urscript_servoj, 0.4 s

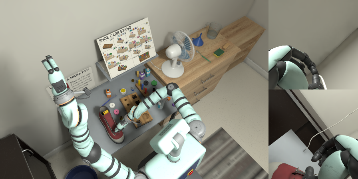R joints 95 41 -98 104 85 -12 3, 460 77 125, 10 29 -95, 7 95 30, 5, tips 15 26 90, 15 52 91, 5 36 62. L joints 134 52 -13 52 39 -44 24, 480 299 1022, 98 -6 21, 21 -5 -98, 0, tips 15 -31 91, 18 -42 92, 6 -38 54. Torso joints 234. Base. Camera -18 365 1505, 42 -36 -83, -62 -78 3
servoj([1.6547, 0.7184, -1.7112, 1.8123, 1.4845, -0.2046, 0.0445]) # right
rq_move(238) # right
set_thumb([0.015, 0.026, 0.090]) # right
set_index([0.015, 0.052, 0.091]) # right
set_middle([0.005, 0.036, 0.062]) # right
servoj([2.3420, 0.8999, -0.2349, 0.9081, 0.6765, -0.7636, 0.4204]) # left
rq_move(255) # left
set_thumb([0.015, -0.031, 0.091]) # left
set_index([0.018, -0.042, 0.092]) # left
set_middle([0.006, -0.038, 0.054]) # left
set_torso([0.234])
set_base([0.000, 0.000, 0.0000])

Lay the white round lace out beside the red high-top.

servoj([1.6616, 0.7177, -1.7134, 1.8042, 1.4994, -0.2034, 0.0322]) # right
set_index([0.015, 0.053, 0.091]) # right
set_middle([0.005, 0.037, 0.062]) # right
servoj([2.2456, 0.9253, -0.2499, 0.9838, 0.6929, -0.7979, 0.4805]) # left
set_thumb([0.015, -0.036, 0.089]) # left
set_index([0.017, -0.037, 0.089]) # left
set_middle([0.006, -0.038, 0.055]) # left
set_torso([0.233])
